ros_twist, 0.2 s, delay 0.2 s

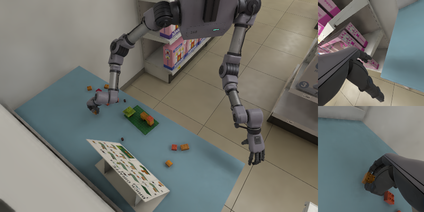R 150 -722 45, -2 -3 -100, -64 -77 3, 26, tips 15 27 124, 22 67 125, 5 67 125, -12 43 56, -28 40 51. L 621 139 103, 0 0 -100, -100 0 0, 96, tips 15 12 123, 26 -105 124, 5 -106 125, -16 -106 122, -40 -102 103. Base. Camera 1016 -359 1121, -61 5 -79, 14 99 -4

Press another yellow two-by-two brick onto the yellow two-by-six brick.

right_twist: {linear: {x: 0.072, y: 0.204, z: 0.053}, angular: {x: -0.03, y: 0.00, z: 0.78}}
right_gripper: {position: 0.010}
right_thumb: {thumb_x: 0.000, thumb_y: 0.005, thumb_z: -0.005}
right_index: {index_x: 0.000, index_y: -0.006, index_z: -0.003}
right_middle: {middle_x: 0.000, middle_y: 0.000, middle_z: 0.000}
right_ring: {ring_x: 0.000, ring_y: 0.000, ring_z: 0.000}
right_little: {little_x: 0.000, little_y: 0.000, little_z: 0.000}
left_twist: {linear: {x: 0.000, y: 0.000, z: 0.000}, angular: {x: 0.00, y: 0.00, z: 0.00}}
left_gripper: {position: 0.096}
left_thumb: {thumb_x: 0.000, thumb_y: 0.000, thumb_z: 0.000}
left_index: {index_x: 0.000, index_y: 0.000, index_z: 0.000}
left_middle: {middle_x: 0.000, middle_y: 0.000, middle_z: 0.000}
left_ring: {ring_x: 0.000, ring_y: 0.000, ring_z: 0.000}
left_little: {little_x: 0.000, little_y: 0.000, little_z: 0.000}
cmd_vel: {linear: {x: 0.000, y: 0.000}, angular: {z: 0.00}}
